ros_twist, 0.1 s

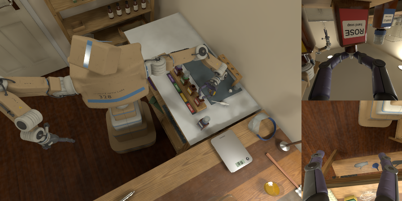R 301 -362 185, 0 0 -100, 0 100 0, 126, tips 0 -74 146, 0 74 147. L 202 542 138, 55 -83 5, 83 55 -1, 8, tips 0 11 145, 0 -13 145. Base. Camera 617 96 1145, -42 10 -90, 25 97 -1

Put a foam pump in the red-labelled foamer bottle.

right_twist: {linear: {x: 0.000, y: 0.000, z: 0.000}, angular: {x: 0.00, y: 0.00, z: 0.00}}
right_gripper: {position: 0.126}
right_thumb: {thumb_x: 0.000, thumb_y: 0.000, thumb_z: 0.000}
right_index: {index_x: 0.000, index_y: 0.000, index_z: 0.000}
left_twist: {linear: {x: -0.004, y: -0.001, z: 0.011}, angular: {x: 0.00, y: 0.00, z: 0.00}}
left_gripper: {position: 0.006}
left_thumb: {thumb_x: 0.000, thumb_y: 0.031, thumb_z: 0.010}
left_index: {index_x: 0.000, index_y: -0.050, index_z: 0.010}
cmd_vel: {linear: {x: 0.000, y: 0.000}, angular: {z: 0.00}}
